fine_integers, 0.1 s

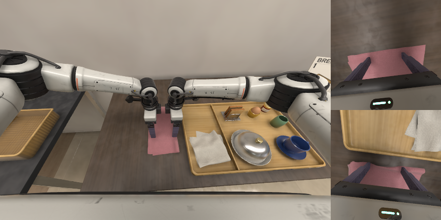R 457 -44 837, 0 0 -100, -100 -4 0, 116. L 452 64 839, 0 0 -100, 100 4 0, 116. Base. Head 0 52. Camera 145 0 1360, 62 0 -78, 0 -100 0
45701,-4409,83736,-22689,21726,6,11553,45237,6442,83853,-21721,-22675,-35,11602,0,0,0,1,9015

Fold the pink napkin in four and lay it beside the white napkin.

45716,-4406,82856,-22695,21718,1,11553,45225,6447,83164,-21727,-22673,-28,11602,-1,-4,1,27,9007
